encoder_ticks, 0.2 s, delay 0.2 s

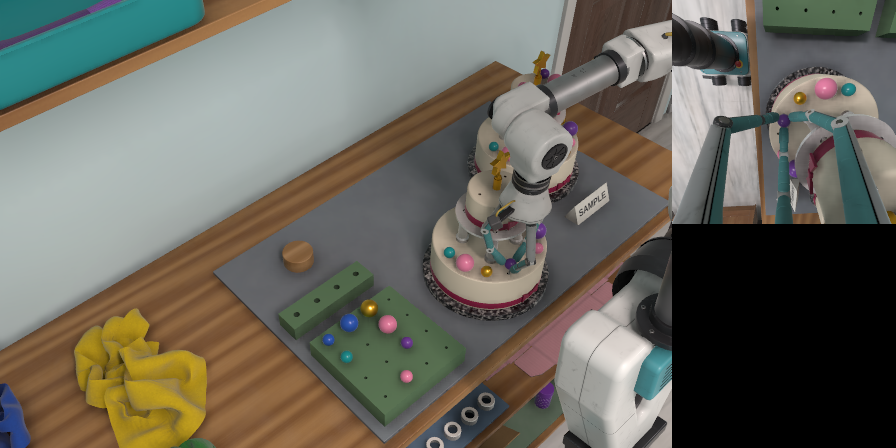R joints 122 53 -108 134 -78 83 -74, 330 -152 139, 5 -3 -100, 88 -48 6, 16, tips 0 -15 199, 13 7 200, -13 7 199. Torso joints 313. Camera -177 645 1158, 56 -44 -71, -65 -76 -4
3440,2652,817,3576,1162,2994,1211,16,0,-15,199,13,7,200,-13,7,199,313

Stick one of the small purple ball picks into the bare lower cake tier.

3419,2650,807,3581,1133,2980,1221,16,0,-16,199,13,7,200,-14,7,199,313
